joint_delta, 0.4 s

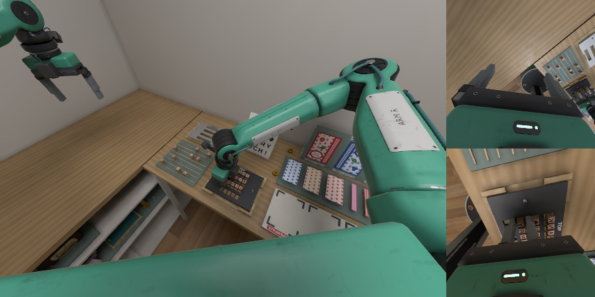R joints 99 23 -115 123 -94 68 45, 415 -51 36, 0 0 -100, 80 -60 0, 23. L joints 116 53 -104 80 104 -99 26, 644 413 298, 0 0 -100, 0 -100 0, 110. Torso joints 641. Camera 133 -8 563, 65 -8 -76, -12 -99 0

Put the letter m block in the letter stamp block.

R504501504502507504499502
